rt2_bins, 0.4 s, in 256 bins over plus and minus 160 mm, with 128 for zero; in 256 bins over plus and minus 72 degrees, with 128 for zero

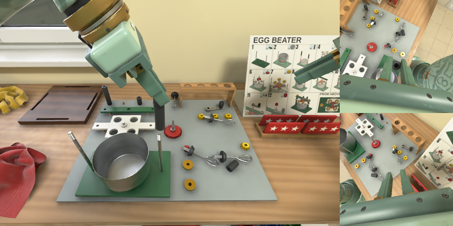R 540 -320 1089, 30 54 -78, 87 -50 -1, 20. L 418 17 1123, 12 -47 -88, -97 -23 -1, 19. Base. Head 0 42. Camera 193 0 1280, 74 0 -67, 0 -100 0

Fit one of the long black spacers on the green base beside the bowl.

0 128 128 128 128 128 128 209 126 130 108 128 127 128 253 128 128 128 128 128
